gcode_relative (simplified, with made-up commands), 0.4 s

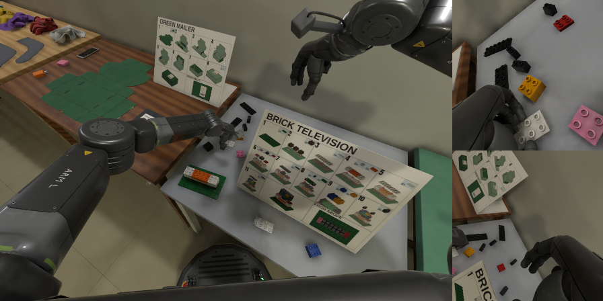R 461 -219 361, 0 1 -100, 100 0 0, 45, tips 15 17 124, 24 76 126, 7 77 125, -10 40 66, -22 39 59. L 581 -47 -4, -9 0 -100, -86 50 8, 16, tips 17 -24 106, 17 -67 106, 6 -43 72, -10 -40 63, -21 -39 57. Base. Camera 86 -7 634, 58 -4 -81, -7 -100 0

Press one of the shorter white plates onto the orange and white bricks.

T1 G91 G1 X0.0 Y0.0 Z0.0 A0.0 B0.0 C0.0 S45.1
T2 G91 G1 X0.3 Y-0.4 Z5.6 A0.0 B0.0 C0.0 S0.7
T2 M100 (thumb) 0.1 -5.7 -0.9
T2 M100 (index) 0.9 5.7 -1.6
T2 M100 (middle) 0.0 -0.1 -4.7
T2 M100 (ring) 0.1 0.1 -2.7
T2 M100 (little) 0.0 -1.1 -3.3
